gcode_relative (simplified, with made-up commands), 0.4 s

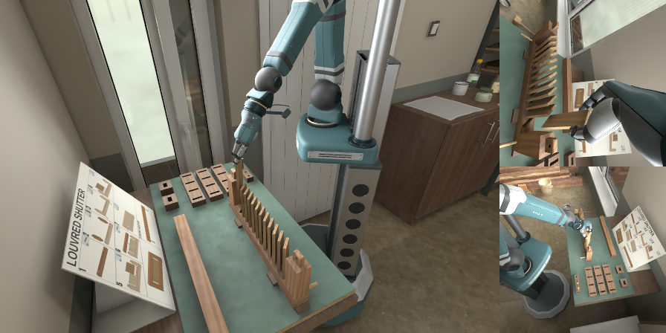R 319 364 257, 36 -5 -93, 16 99 0, 19, tips 14 23 124, 15 69 125, 7 45 63. Base. Camera 146 1014 649, 18 -83 -53, -98 -18 -5

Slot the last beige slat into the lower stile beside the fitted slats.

G91 G1 X0.7 Y-0.1 Z-57.9 A0.0 B-0.2 C-0.3 S3.8
